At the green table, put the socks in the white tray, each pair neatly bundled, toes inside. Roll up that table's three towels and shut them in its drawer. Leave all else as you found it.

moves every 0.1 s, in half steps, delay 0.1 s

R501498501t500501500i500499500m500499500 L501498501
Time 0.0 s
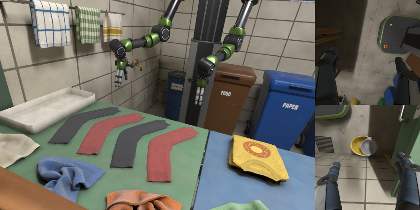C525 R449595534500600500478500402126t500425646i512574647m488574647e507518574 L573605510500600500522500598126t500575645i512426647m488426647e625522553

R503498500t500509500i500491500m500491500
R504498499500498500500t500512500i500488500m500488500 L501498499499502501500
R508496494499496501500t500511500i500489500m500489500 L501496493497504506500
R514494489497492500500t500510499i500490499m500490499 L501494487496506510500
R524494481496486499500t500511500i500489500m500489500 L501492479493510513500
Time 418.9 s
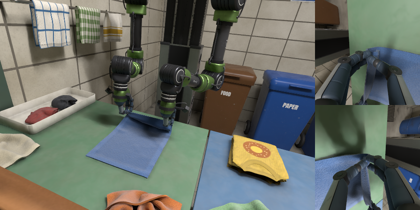C525 R471600444519586547532450580000t500490646i512505647m488506648e471562516 L521601424518587547468550420000t500507644i512500645m488493648e575562473

R501500502
hold
hold
R499500503504500498500 L501500502502500499500
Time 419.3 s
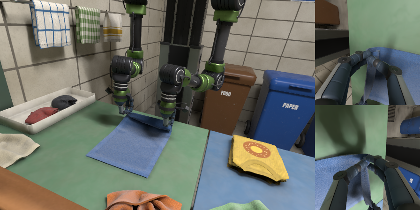C525 R471600444518587546532450581000t500490646i512505647m488506648e471562516 L521601424519586547468550420000t500507644i512500645m488493648e575562473

R500502500509500495500 L499502498507500496500
R498508496520500492500 L499508494519500493500
R496514493530500489500 L496514488530500489500
R494522489537500485500 L494522483537500485500
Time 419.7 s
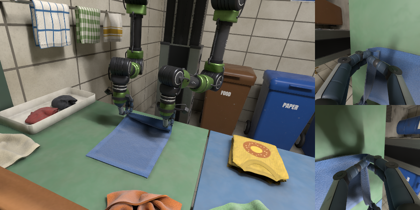C525 R471602444522582554530442576000t500491646i512505647m488506648e471562511 L521602424521582554470558424000t500507644i512500645m488493648e572562469

R495526487539500484500 L492526480539500484500
R494526483534500487500 L491526478534500487500
R493524481527500491500 L492524475527500491500
R491520478517500494500 L491520473517500494500
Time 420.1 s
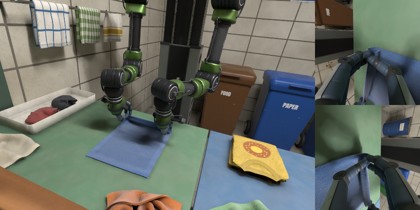C525 R470606441527567569525426563000t500491646i512506647m488506648e469562500 L519606420527567569475574437000t500507644i512500645m488493648e564561459

R489516474 L490516472
R488514472498500501500 L489514470498500501500
R488512472493500504500 L490512472493500504500
R491508478491500505500 L491508478490500503500
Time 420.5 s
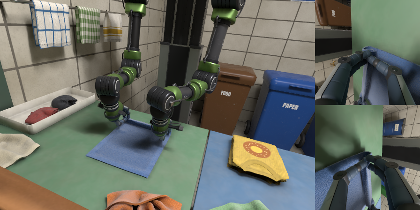C525 R468608437528565570524424561000t500491646i512506647m488506648e468561494 L517608416528565570476576439000t500507644i512500645m488493648e560560454

R495506487493500504500 L494506485490500503500
hold
hold
R500500500
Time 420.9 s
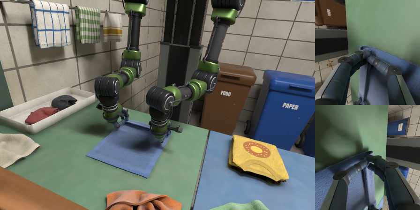C525 R468609435527568568525427563000t500491646i512506647m488506648e468561493 L516609413527568568475573436000t500507644i512500645m488493648e560560454

hold
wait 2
R500498500494500501500 L501498502496500502500
R498498496490500503500 L501498502491500505500
R499500494487500505500 L500498504488500506500
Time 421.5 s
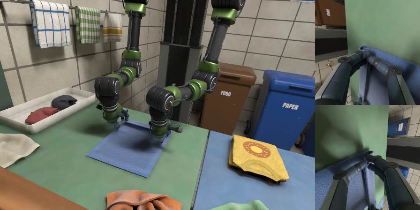C525 R467609434527569567525428564000t500491646i512506647m488506648e468561494 L516609413527569567474572436000t500507644i512500645m488493648e561560455

R499500494487500505500 L500500504487500505500
R500498496489500506500
L501500502
L500498500498500501500
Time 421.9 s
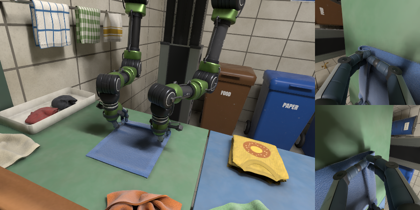C525 R467609433525574562527433569000t500491646i512505647m488506648e469561496 L516610414525574562473567431000t500507644i512500645m488493648e562561457

hold
hold
R501500502
R500500500496500500500t500510496i500492496m500491496 L501500502495500503500t500494498i500502499m500509496
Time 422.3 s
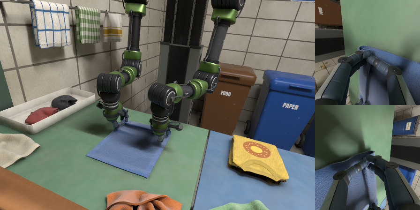C525 R467609433525574562528433569000t500491646i512505647m488506648e469561496 L516610413525574562472567431000t500507644i512500645m488493648e562561457

R499500498488500504500t500503497i500499497m500498497 L500500500488500504500t500500499i500495500m500502497
R498500496481500507500t500496500i500507499m500507499 L499500498481500507500t500507502i500487502m500494499
R498500496476500510500t500493500i500509499m500509499 L500500496476500510500t500509502i500486502m500492499
R498500496474500511500t500492501i500509500m500510500 L500500496474500511500t500510502m500491500
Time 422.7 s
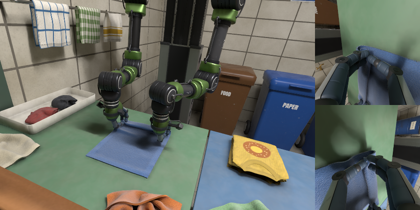C525 R467610432522580556530440574006t500487645i512511646m488511646e469562500 L516610413522580556470560426005t500512645i512490646m488489646e565561461

R498500496474500511500t500495500m500506500 L499500494474500511500t500505500m500495500
R498500496480500508500t500498500i500502500m500502500 L498500496478500509500t500502500
R499500498487500505500
Rt500501500
